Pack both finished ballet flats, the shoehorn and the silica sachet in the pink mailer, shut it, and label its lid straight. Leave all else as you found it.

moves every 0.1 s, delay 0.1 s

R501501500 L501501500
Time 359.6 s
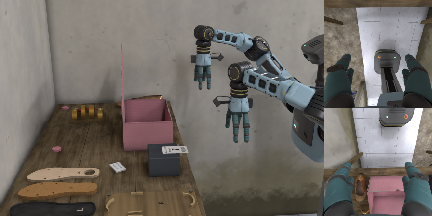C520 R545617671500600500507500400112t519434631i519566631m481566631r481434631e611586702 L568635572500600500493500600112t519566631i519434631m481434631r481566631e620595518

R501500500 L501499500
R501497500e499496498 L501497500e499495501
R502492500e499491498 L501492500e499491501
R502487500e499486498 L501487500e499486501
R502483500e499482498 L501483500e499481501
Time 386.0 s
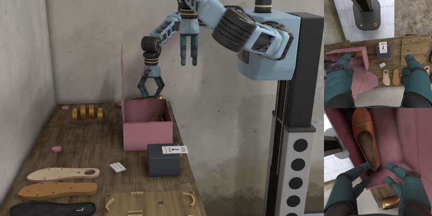C520 R488626665499600499405500531032t519476631i519524631m481524631r481476631e535548722 L523569578500600500498500400112t519566631i519434631m481434631r481566631e550537509

R496501578500534499500
R492509576501534500500
R489515575501534500500
R487519574501534500500
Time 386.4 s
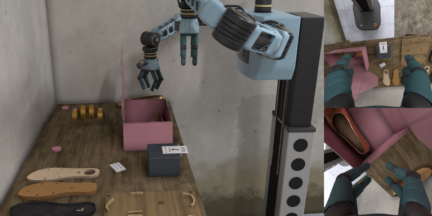C520 R486627691500600499424500565032t519476631i519524631m481524631r481476631e546550733 L523569578500600500498500400112t519566631i519434631m481434631r481566631e550537509

R486520574501534500500
R485520574501533500500e508506505
R485521574501533500500e501506501
R486520571501532500500
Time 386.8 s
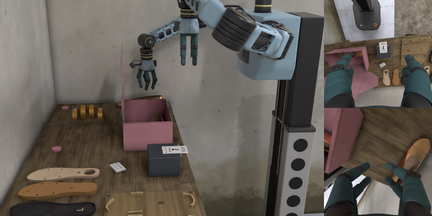C520 R480634715500600499454501589032t519476631i519524631m481524631r481476631e549553736 L523569578500600500498500400112t519566631i519434631m481434631r481566631e550537509

R487519566501530501500
R490515554501525501500
R492512540501518501500
R496507523501511501500
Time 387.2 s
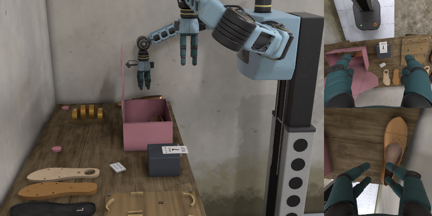C520 R476639735500600499483501599032t519476631i519524631m481524631r481476631e547556734 L523569578500600500498500400112t519566631i519434631m481434631r481566631e550537509

R498503510
hold
hold
hold
hold
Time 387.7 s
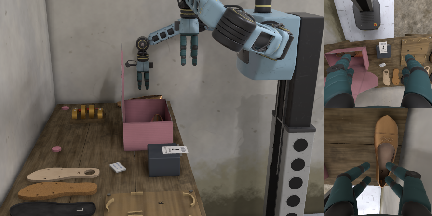C520 R475640737500600500488500599032t519476631i519524631m481524631r481476631e547557734 L523569578500600500498500400112t519566631i519434631m481434631r481566631e550537509

hold
hold
R501500498
hold
R501500498
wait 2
R501515498
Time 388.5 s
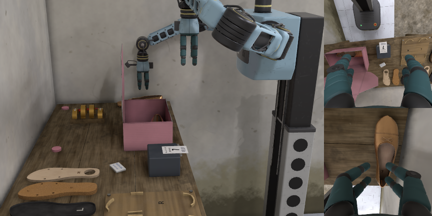C520 R475640737500600500488500599032t519476631i519524631m481524631r481476631e547557734 L523569578500600500498500400112t519566631i519434631m481434631r481566631e550537509

R501529497
R501539497500499500500
R500539498
R500535498
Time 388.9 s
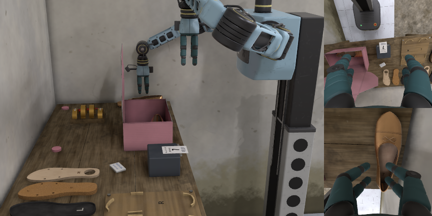C520 R475649736500600500487500599032t519476631i519524631m481524631r481476631e544561731 L523569578500600500498500400112t519566631i519434631m481434631r481566631e550537509

R501531499
R501526499
R501522499
R501515499
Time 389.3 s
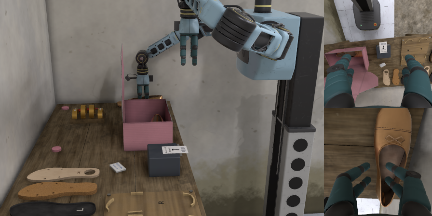C520 R475659736500600500487500599032t519476631i519524631m481524631r481476631e541567728 L523569578500600500498500400112t519566631i519434631m481434631r481566631e550537509

hold
hold
hold
hold
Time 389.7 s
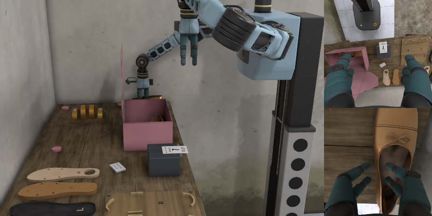C520 R475662736500600500487500599032t519476631i519524631m481524631r481476631e541568727 L523569578500600500498500400112t519566631i519434631m481434631r481566631e550537509

Rt500505500i500495500m500495500r500505500
hold
Rt500505500i500495500r500505500
Rt500505500i500495500m500495500r500505500
Rt500505500i500495500m500495500r500505500
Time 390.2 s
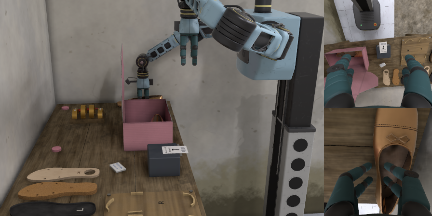C520 R475662736500600500487500599022t519481631i519519631m481519631r481481631e541568727 L523569578500600500498500400112t519566631i519434631m481434631r481566631e550537509

Rt500505500i500495500r500505500
Rt500505500i500495500m500495500r500505500
Rt500505500i500495500m500495500r500505500
Rt500505500i500495500m500495500r500505500
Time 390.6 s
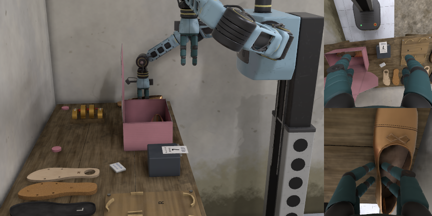C520 R475662736500600500487500599010t519487631i519514631m481514631r481486631e541568727 L523569578500600500498500400112t519566631i519434631m481434631r481566631e550537509

Rt500505500i500495500m500495500r500505500
Rt500500499i500499500m500501500r500505500
Rt500504498i500495498m500495498r500504498
Rt500508496i500487494m500488494r500511494
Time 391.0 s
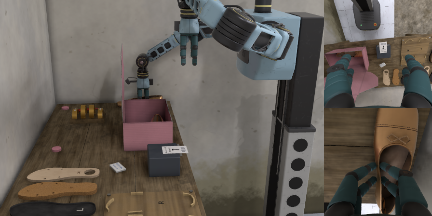C520 R475662736500600500487500599006t519489631i519512632m481513632r481490632e541568727 L523569578500600500498500400112t519566631i519434631m481434631r481566631e550537509

Rt500513495i500481491m500480491r500517491
Rt500513494i500480490m500480490r500518490
hold
R501493499
